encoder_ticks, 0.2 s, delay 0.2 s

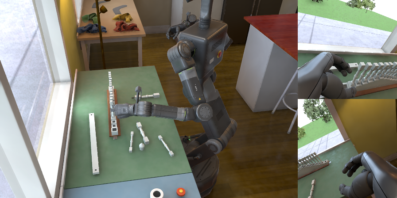R joints 1 52 16 105 111 -76 14, 370 -294 1077, -22 84 -50, 97 25 0, 24, tips 15 27 124, 24 66 125, 6 66 125, -10 40 66, -22 39 59. L joints -41 12 66 120 88 -60 15, 203 491 980, 59 -53 -60, -68 -73 -3, 32, tips 15 -23 125, 24 -70 125, 7 -71 125, -10 -40 66, -22 -39 60. Torso joints 376. Base. Camera -608 1332 1893, 48 -65 -59, -81 -59 0
2054,2635,2234,3240,3307,1189,2202,24,15,27,124,24,66,125,6,66,125,-10,40,66,-22,39,59,1577,2189,2804,3417,3053,1367,2219,32,15,-23,125,24,-70,125,7,-71,125,-10,-40,66,-22,-39,60,376,0,0,2048

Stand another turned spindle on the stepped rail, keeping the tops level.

2054,2635,2234,3240,3307,1188,2202,24,16,27,124,24,67,125,6,67,125,-10,40,66,-21,39,58,1516,2196,2779,3486,2893,1367,2209,33,15,-23,125,24,-70,125,7,-71,125,-10,-40,66,-21,-39,59,376,0,0,2048
